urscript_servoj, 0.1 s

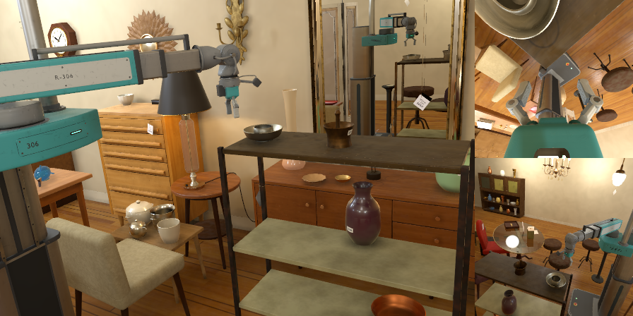R joints -59 54 94 -1 -90 9, 374 538 111, 1 -1 -100, 76 -65 1, 70. Torso joints 936. Camera 1148 -630 385, -53 80 -29, 85 53 -9
servoj([-1.0310, 0.054, 0.094, -0.0092, -1.5722, 0.1627])
rq_move(0)
set_torso([0.936])

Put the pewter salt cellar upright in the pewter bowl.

servoj([-1.0323, 0.052, 0.092, -0.0095, -1.5747, 0.1636])
